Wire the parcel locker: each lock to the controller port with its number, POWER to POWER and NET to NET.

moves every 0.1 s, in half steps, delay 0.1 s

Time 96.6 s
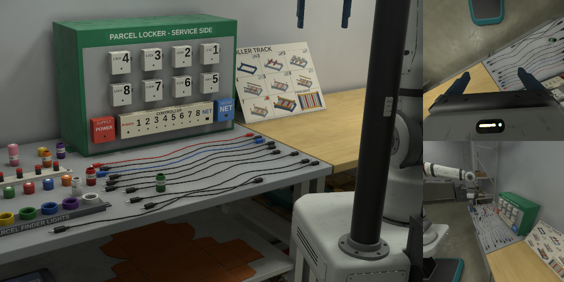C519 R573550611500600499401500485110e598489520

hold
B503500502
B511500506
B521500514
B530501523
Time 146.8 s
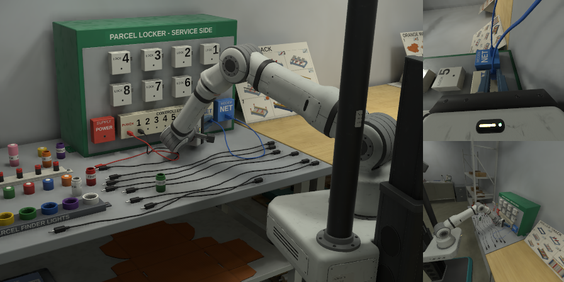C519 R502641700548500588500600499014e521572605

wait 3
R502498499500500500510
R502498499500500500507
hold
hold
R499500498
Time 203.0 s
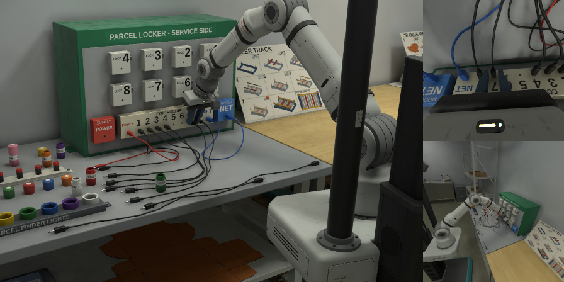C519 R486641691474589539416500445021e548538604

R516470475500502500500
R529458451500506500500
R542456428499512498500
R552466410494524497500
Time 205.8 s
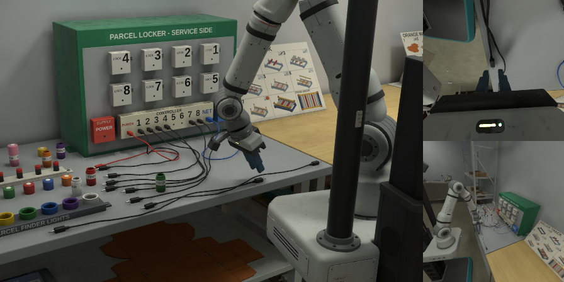C519 R535649607540588526446500584021e551516567

R502538499
R502536499
R502526499
R500516500
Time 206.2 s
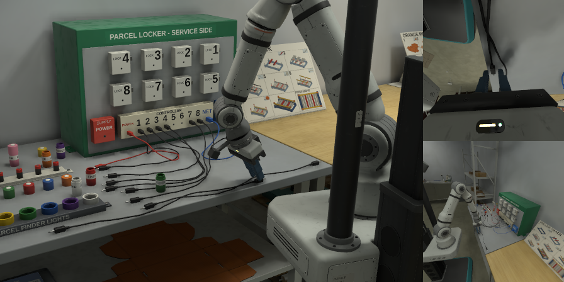C519 R536656606540588526446500584021e546519570

R500508500
R500504500
hold
hold
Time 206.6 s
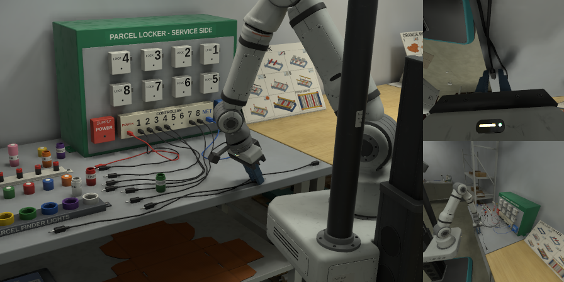C519 R536658606540588526446500584021e545520571

R500500500500500500479
hold
hold
hold
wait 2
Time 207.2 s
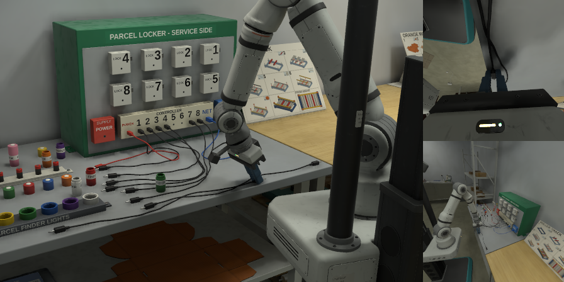C519 R536658606540588526446500584011e545520571

R500496500
R499484503
R500470507
R499460519500498500500
R499456535500494500500
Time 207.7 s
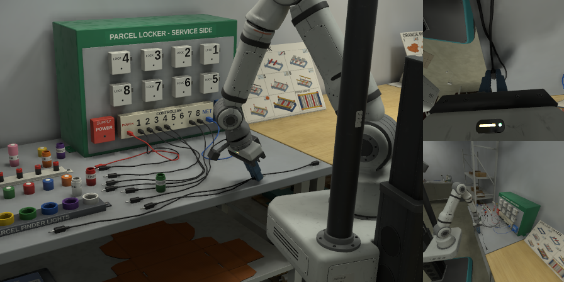C519 R535653607539588526445500584011e549517569

R501468555500490500500
R507482568500488500500
R515496574499488498500
R525506571500490500500
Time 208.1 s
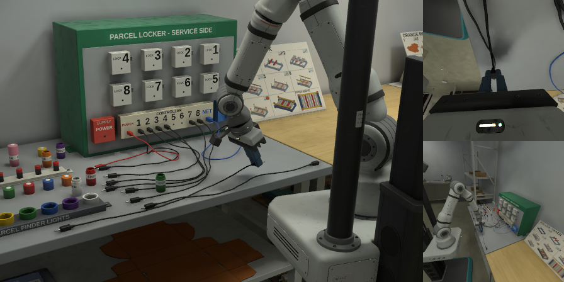C519 R536648619537588528440501580011e554517573

R532516564500490500500
R536522558502492499500
R532530544502494499500
R523534528
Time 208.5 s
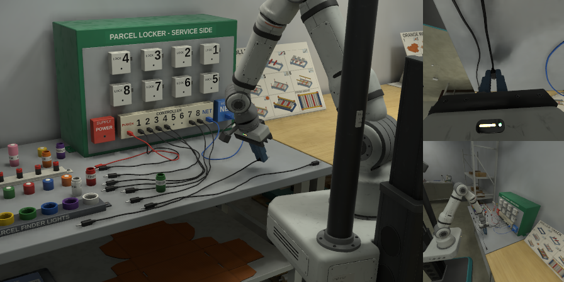C519 R543651633536588530435501576011e555519581

R512532514500498500500
R503524505
R503512501
hold
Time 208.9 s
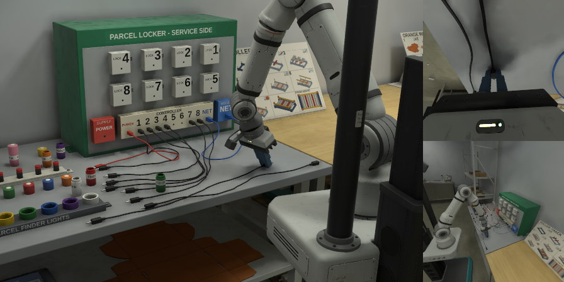C519 R545658635536588530434501575011e553522585

R500500500
hold
R500500500501500502510
R500500500
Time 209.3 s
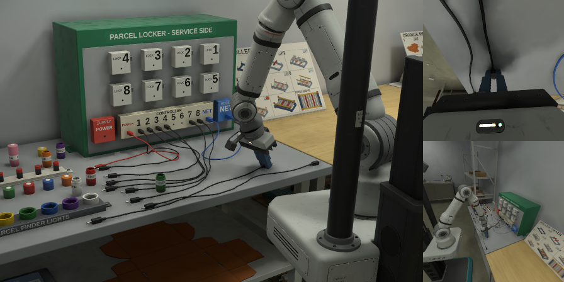C519 R545658635535588531434501575012e553522585

hold
hold
R498496497
R495478487500498500500
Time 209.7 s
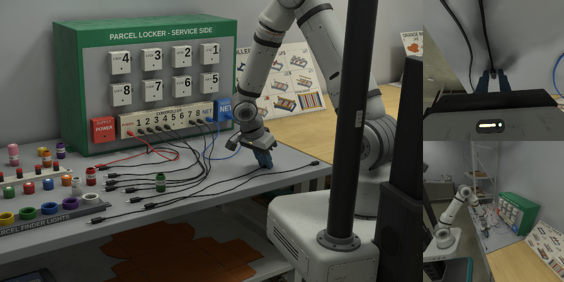C519 R545657635535588531434500575021e553522585

R489460472498494501500
R482450448496484505500
R477450432491470508500
R470458432485458511500
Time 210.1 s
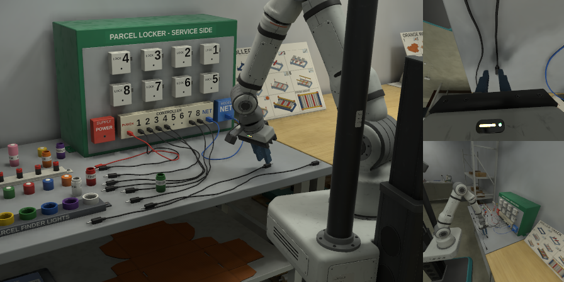C519 R541648626529590532425500567021e559514574

R461466440482450513500
R454470448481446511500
R452472452480444509500
R449476455482444508500
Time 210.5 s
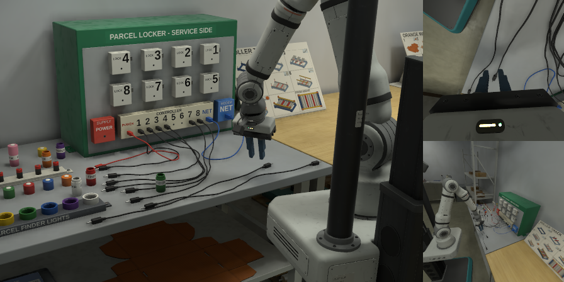C519 R533641614511596527406501534021e568509563

R446478457482444505500
R444480458483444503500
R445482460484442500500
R443484461488442500500
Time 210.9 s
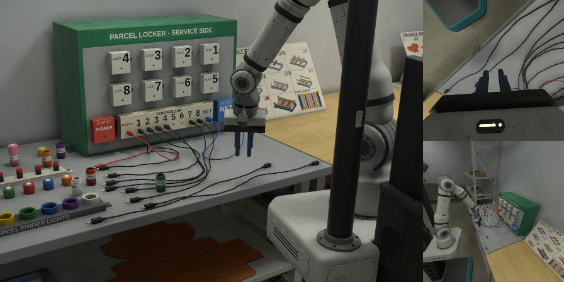C519 R521637605500599517400500494021e570507559

R443486461490442499500
R443486461493442500500
R443490461495440499500
R443492461499440498500
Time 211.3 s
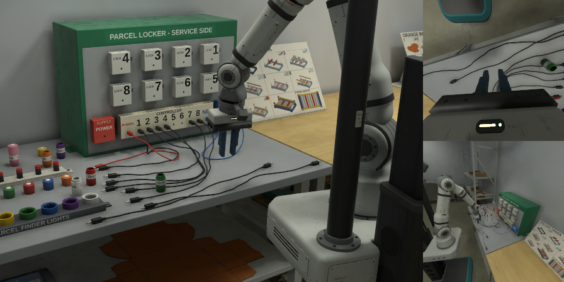C519 R510634597495599510411500454021e568507557

R443494461500440500500
R443496461502442503500
R443498461503442505500
R441500462504442507500
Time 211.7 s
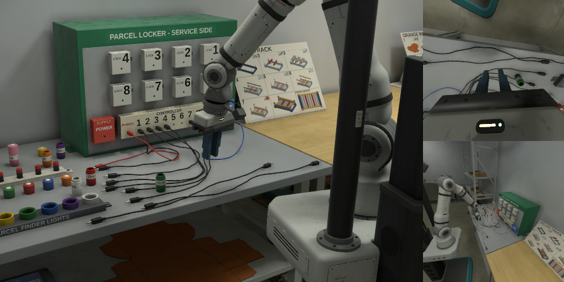C519 R498633588489599509438500421021e564508555

R441504462505442509500
R444506463506442510500
R444506463505442513500
R444508463502442515500
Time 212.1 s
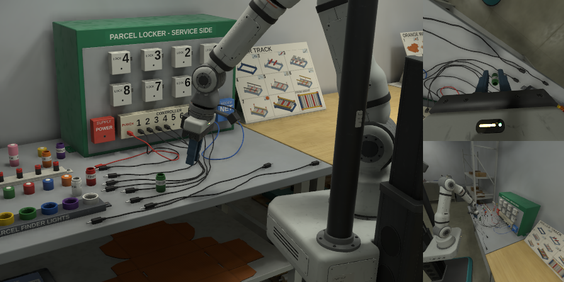C519 R486634580479598506476501403021e559510554

R445510465502446515500
R456510472501456513500
R466508478500466512500
R472508484499470510500
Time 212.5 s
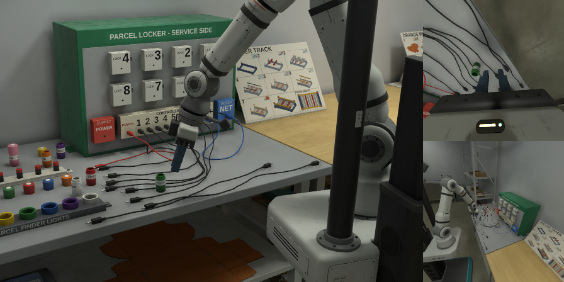C519 R477637574469595498508500400021e554512555

R474508483499472510500
R473512481499472510500
R473514481498472508500
R471514482496472509500
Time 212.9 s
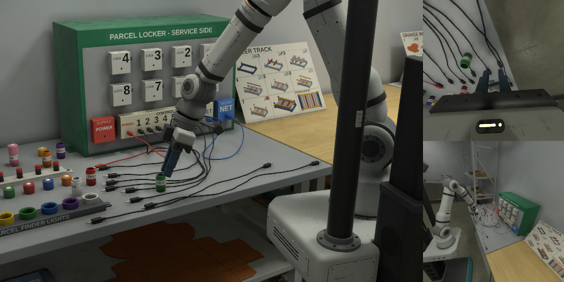C519 R471639570465593490528500404021e550514556

R471516482496470509500
R470524480495468512500
R469534478495468512500
R477536483496476509500
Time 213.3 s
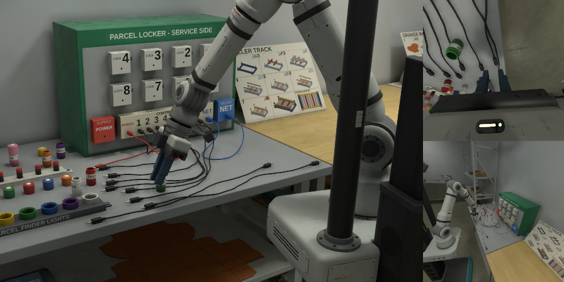C519 R465644566461590478548500412021e543518559

R488532491498486504500
R496518498499494503500
hold
hold
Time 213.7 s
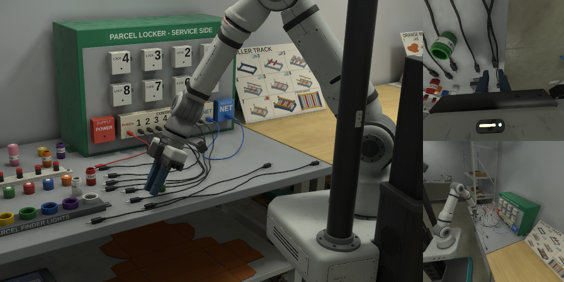C519 R463649564461588475554500416021e539521561

hold
R498506492499484498496
R497514488499470498500
R499524491499476498500
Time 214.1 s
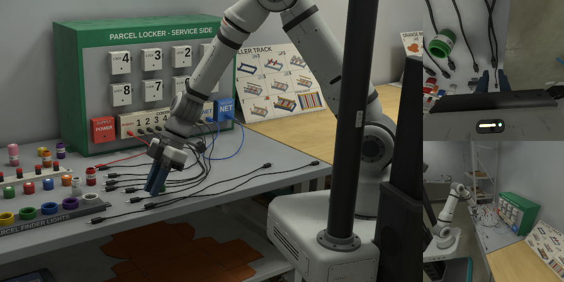C519 R463650563464589471562499422017e537523562

R501528497
R501526497
R499520498
R500514500
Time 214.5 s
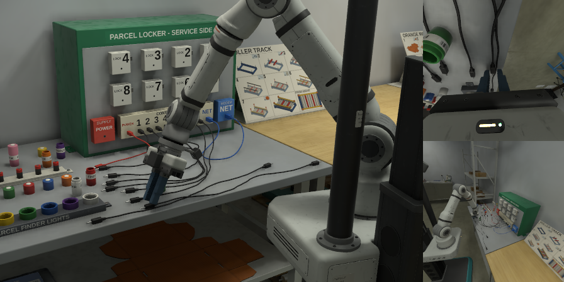C519 R463655562466589469566499425017e533526563

R501508502
R500504500
hold
R500500500
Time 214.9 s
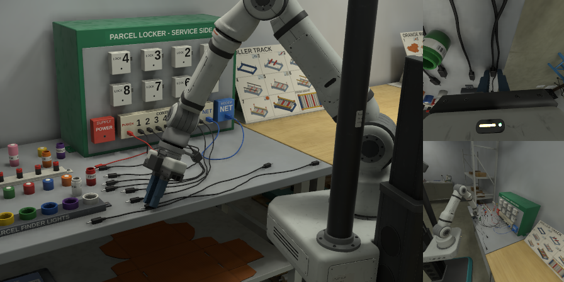C519 R463657563465589469565499424017e532526563

hold
hold
hold
R500500500500500500483
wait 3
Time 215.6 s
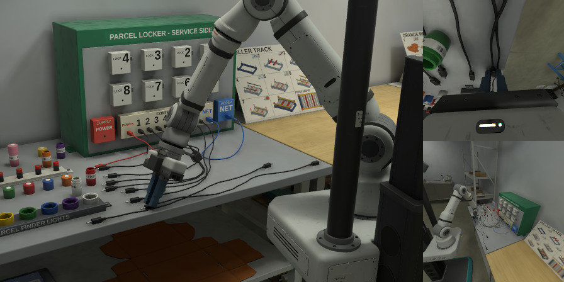C519 R463657563465589469565499424011e532526563

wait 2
R502488499
R503466501
R506440503500502500500
R510416506500504500500
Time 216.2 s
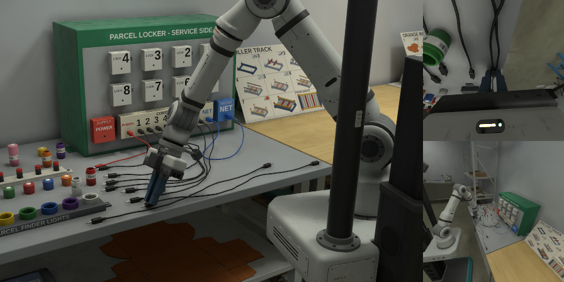C519 R463652563465589469565499424011e536523562

R516398512500510500500
R526386517500518500500
R537386525500524500500
R548394532500530500500
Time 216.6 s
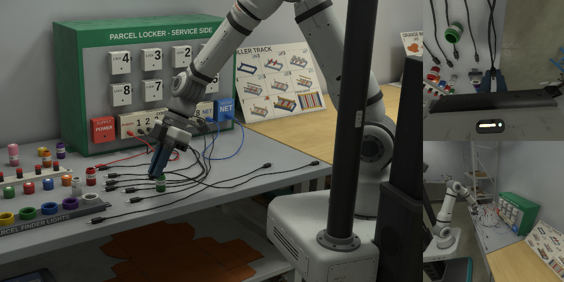C519 R467630566462588473558499418011e555512557

R558408541500536500500
R569424548500542500500
R574440557500544500500
R576454565499546498500
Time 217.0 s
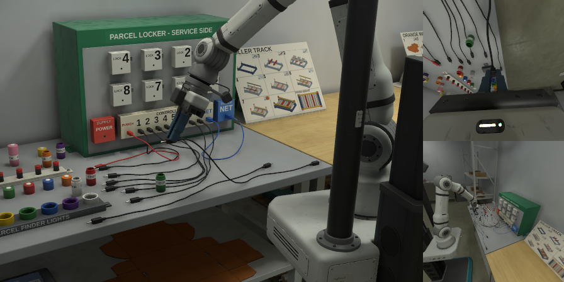C519 R480612575456588484534500406011e576505550

R574468573499546498500
R571478579502548499500
R563490586502548499500
R556498593502548499500
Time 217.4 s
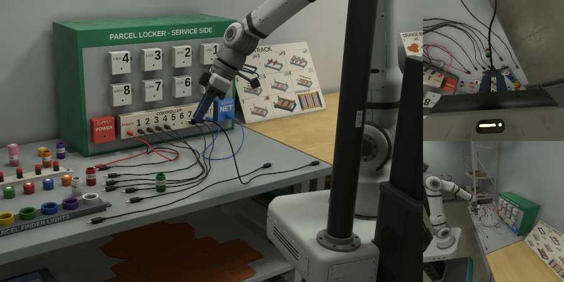C519 R495605591453588499501499400011e588503545

R545508599499548498500
R535518605500548500500
R523528609502546499500
R511536611502544499500
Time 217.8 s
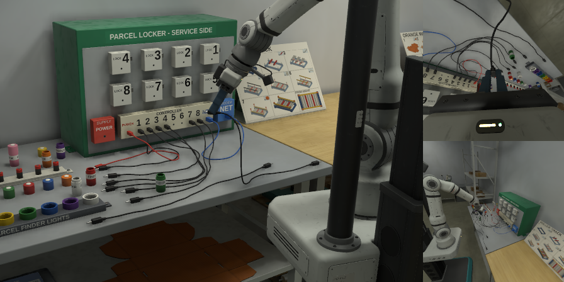C519 R503607611456588514467499406011e585504550

R498542612502542499500
R489550613502540499500
R479554611500536500500
R471556611500534500500
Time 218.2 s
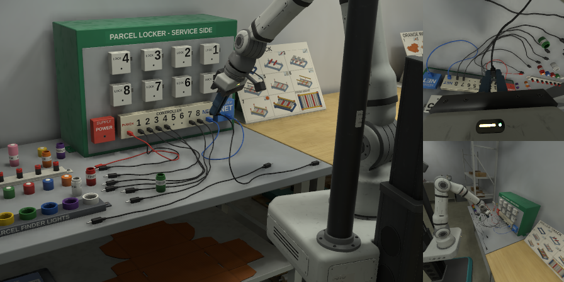C519 R503616634462589527441499419011e572508565

R466558609502532499500
R462560607502528499500
R457560606501526502500
R454560605501524502500
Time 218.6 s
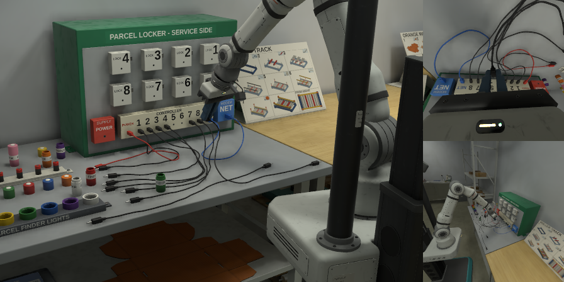C519 R495628656470589534425500434011e559518582

R455556598502520499500
R458546584502516499500
R464534567501510502500
R472524548501504502500
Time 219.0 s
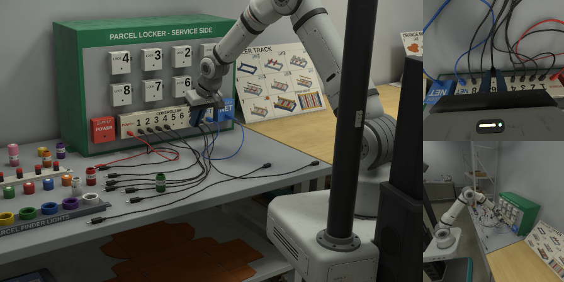C519 R487638675475589538416500445011e549531595

R482516529
hold
hold
hold
